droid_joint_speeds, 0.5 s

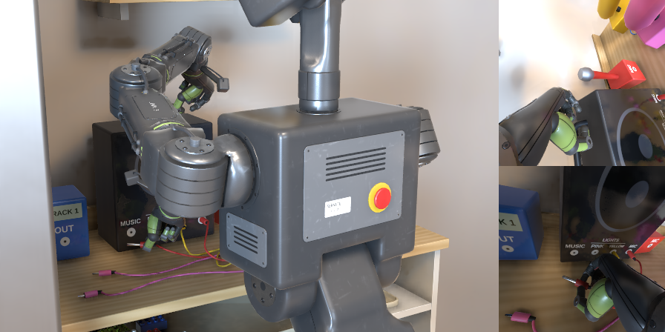R joints 64 10 -82 88 21 -87 119, 554 43 29, 23 33 -92, 82 -57 0, 2, tips 18 35 106, 18 57 108, 7 46 62, -11 44 55, -23 42 51. L joints 104 -8 -86 46 75 -58 -21, 659 -122 303, 54 26 -80, -38 92 4, 16, tips 17 -25 107, 17 -69 108, 6 -44 74, -10 -40 66, -21 -39 59. Torso joints 460. Base. Camera -871 747 627, 80 -55 -25, -57 -82 0

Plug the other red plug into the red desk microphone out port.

[-0.07, 0.40, -0.09, 0.66, -0.48, 0.12, 0.22, 1.00, 0.001, 0.009, -0.006, 0.002, -0.006, -0.006, 0.000, 0.000, 0.000, 0.000, -0.002, 0.001, 0.000, 0.000, 0.000, 0.00, 0.00, 0.00, 0.00, 0.00, 0.00, 0.00, 0.83, 0.000, 0.000, 0.000, 0.000, 0.000, 0.000, 0.000, 0.000, 0.000, 0.000, 0.000, 0.000, 0.000, 0.000, 0.000, 0.002, 0.000, 0.000, 0.000]
